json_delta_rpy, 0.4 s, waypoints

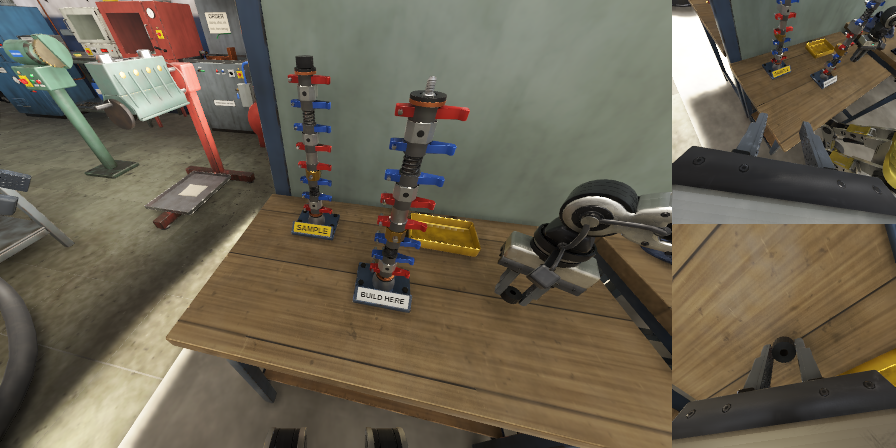R 359 -342 56, 1 0 -100, 57 82 1, 31. L 337 372 304, 44 -63 -65, -82 -57 0, 46. Base. Head 0 42. Camera 124 0 444, 75 0 -66, 0 -100 0

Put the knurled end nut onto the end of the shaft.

{"right": {"position": {"x": 10.7, "y": 41.8, "z": 142.2}, "rotation": {"roll": -0.3, "pitch": 0.2, "yaw": 16.1}, "grip": 0.19}, "left": {"position": {"x": -0.1, "y": 0.1, "z": 0.0}}, "head": {"pan": 0.0, "tilt": -0.1}}
